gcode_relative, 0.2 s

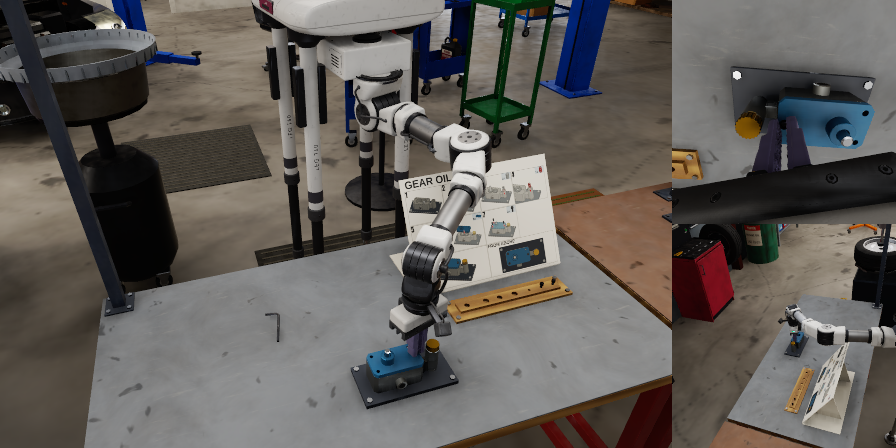R 837 -209 81, -1 0 -100, 20 -98 0, 8. Base. Camera 1452 -618 872, -78 31 -55, 39 92 -3

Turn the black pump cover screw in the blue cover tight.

G91 G1 X0.0 Y0.0 Z0.0 A0.0 B0.0 C0.0 S23.1
